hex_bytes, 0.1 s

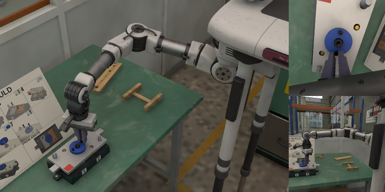R -229 1046 993, -2 100 0, -97 -2 24, 9. Base. Camera 1935, 0 64 76, 100 0 0

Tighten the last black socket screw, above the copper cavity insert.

8007EC8007F7801ABAFFF800800800
